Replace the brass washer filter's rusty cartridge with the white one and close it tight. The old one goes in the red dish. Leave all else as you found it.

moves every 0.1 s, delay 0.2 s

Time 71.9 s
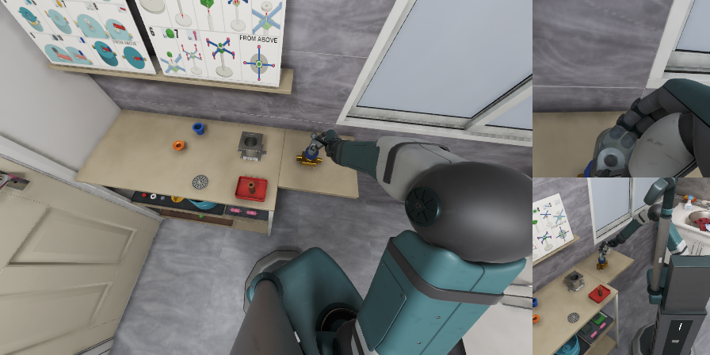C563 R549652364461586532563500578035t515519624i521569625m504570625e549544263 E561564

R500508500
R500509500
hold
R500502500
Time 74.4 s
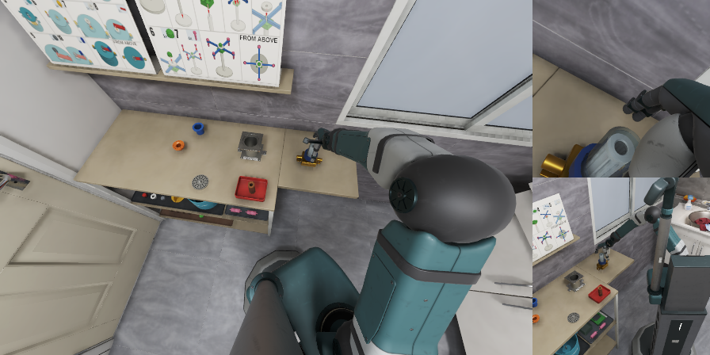C563 R548657364487599500523503597096t506477617i522612622m504614624e548547267 E561564

R496503499485451477500
R497503498486450479500
R498503498486449481500
R499502498487448483500
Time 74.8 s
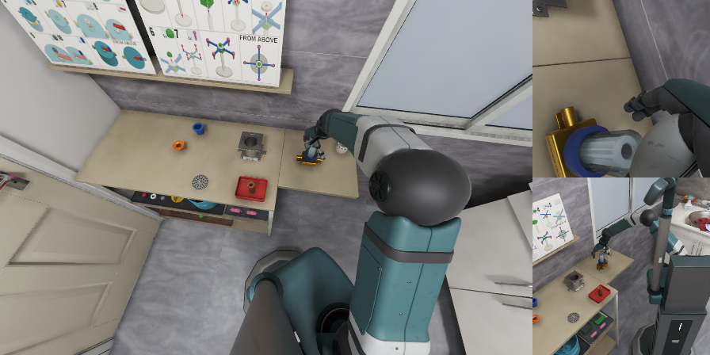C563 R548658364530594483462528588096t506477617i522613621m504614624e546553273 E561564

R500502498488448485500
R502502498489448488500
R502501498490448489500
R502501498490448491500
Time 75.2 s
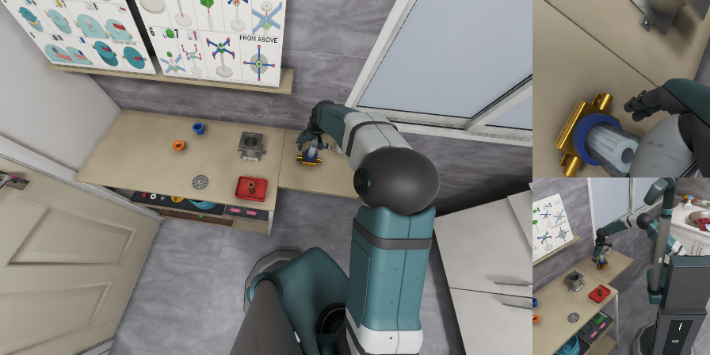C563 R549659363557582501424553536096t506477617i522613621m504614624e543558277 E561564

R502501499491448493500
R503501500492448495500
R503501500493449496500
R503500500494449497500
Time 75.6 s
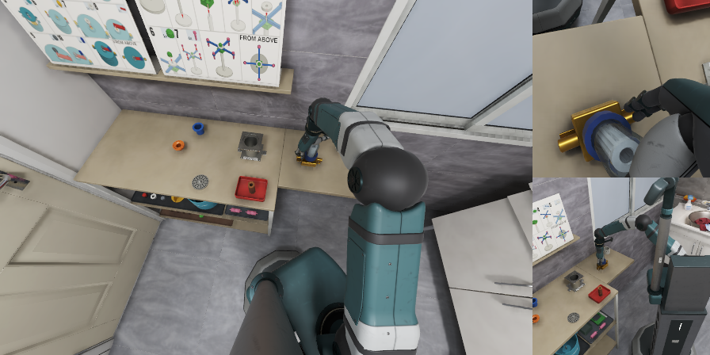C563 R549659364554577533428563471096t506477617i522613621m504614624e542560279 E561564

R503500500496449498500
R502500500497453499500
R501500500498470500500
hold
